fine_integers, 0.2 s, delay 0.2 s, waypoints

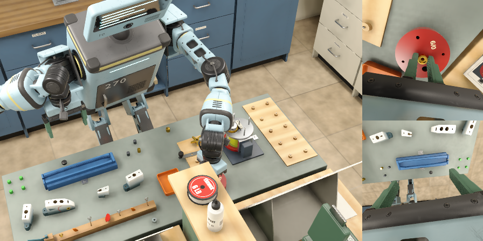R 374 -332 288, 0 -1 -100, -1 -100 1, 110. L 647 71 38, 0 0 -100, 99 13 0, 21. Base. Camera 1527 -538 1424, -61 34 -71, 50 86 -2
37397,-33243,28838,31273,-133,-5,11000,64739,7140,3850,20665,23614,-31,2056,0,0,0

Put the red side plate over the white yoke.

37375,-33200,28922,31274,-133,-3,11000,64722,7182,5893,20839,23496,-7,16,2,45,0
